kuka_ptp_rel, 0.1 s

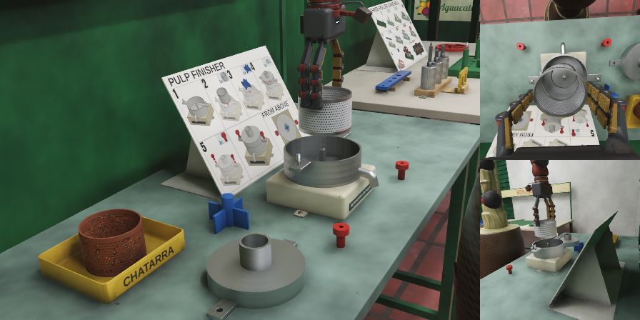R joints 28 0 30 101 -1 48 -10, 461 -232 224, -1 -2 -100, 29 96 -2, 109. Torso joints 267. Base. Camera 311 825 510, 29 -88 -37, -96 -29 -5

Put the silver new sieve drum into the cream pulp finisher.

PTP_REL {A1 -0.18, A2 0.36, A3 0.52, A4 0.14, A5 0.01, A6 -1.04, A7 0.18}
GRIP(99.7)
